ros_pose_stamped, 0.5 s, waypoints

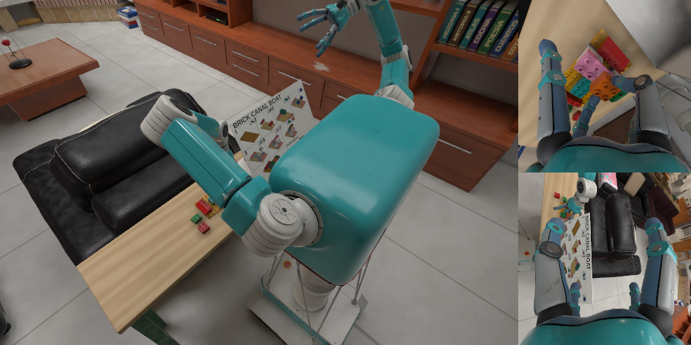R 356 -307 504, 48 69 -54, 82 -58 -1, 126, tips 0 -73 123, 72 0 123, 0 72 123, -72 0 123. L 426 63 92, -10 0 -100, -7 -100 1, 25, tips 0 22 122, 81 0 120, 0 -17 122, -81 0 120. Base. Camera -119 489 858, 45 -50 -74, -76 -65 -2
right_pose: {position: {x: 0.3557, y: -0.3067, z: 0.5041}, orientation: {x: -0.781, y: -0.403, z: -0.423, w: 0.222}}
right_gripper: {position: 0.1261}
right_thumb: {thumb_x: 0.0000, thumb_y: -0.0726, thumb_z: 0.1232}
right_index: {index_x: 0.0724, index_y: 0.0000, index_z: 0.1233}
right_middle: {middle_x: 0.0000, middle_y: 0.0724, middle_z: 0.1233}
right_ring: {ring_x: -0.0724, ring_y: 0.0000, ring_z: 0.1233}
left_pose: {position: {x: 0.4256, y: 0.0633, z: 0.0918}, orientation: {x: 0.998, y: -0.034, z: -0.049, w: 0.004}}
left_gripper: {position: 0.0250}
left_thumb: {thumb_x: 0.0000, thumb_y: 0.0216, thumb_z: 0.1222}
left_index: {index_x: 0.0809, index_y: 0.0000, index_z: 0.1200}
left_middle: {middle_x: 0.0000, middle_y: -0.0168, middle_z: 0.1223}
left_ring: {ring_x: -0.0814, ring_y: 0.0000, ring_z: 0.1198}
base: {forward: 0.0000, left: 0.0000, turn_left: 0.000}

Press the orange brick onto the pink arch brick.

right_pose: {position: {x: 0.3556, y: -0.3067, z: 0.5041}, orientation: {x: -0.781, y: -0.403, z: -0.423, w: 0.222}}
right_ring: {ring_x: -0.0723, ring_y: 0.0000, ring_z: 0.1233}
left_pose: {position: {x: 0.4258, y: 0.0632, z: 0.0865}, orientation: {x: 0.998, y: -0.034, z: -0.048, w: 0.004}}
left_gripper: {position: 0.0103}
left_thumb: {thumb_x: 0.0000, thumb_y: -0.0030, thumb_z: 0.1086}
left_index: {index_x: 0.0844, index_y: 0.0000, index_z: 0.1175}
left_middle: {middle_x: 0.0000, middle_y: 0.0154, middle_z: 0.0981}
left_ring: {ring_x: -0.0846, ring_y: 0.0000, ring_z: 0.1174}
